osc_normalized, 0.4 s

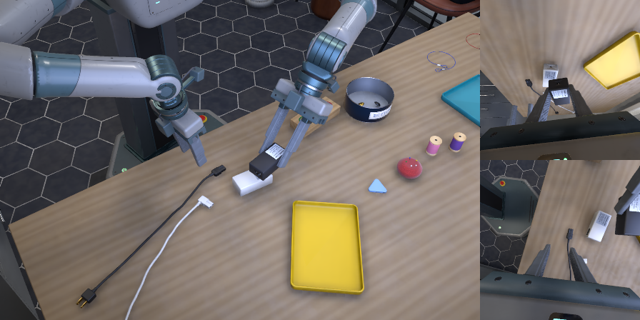R 473 -259 84, 1 20 -98, 100 -4 0, 50. L 624 -142 101, 1 -61 -79, 100 3 -1, 45. Camera 1097 -700 922, -48 45 -75, 70 71 -1

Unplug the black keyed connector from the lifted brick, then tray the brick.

[-0.009, -0.012, 0.002, 0.000, 0.000, 0.000, 0.22, 0.551, -0.022, -0.047, 0.002, 0.003, 0.098, 0.46]
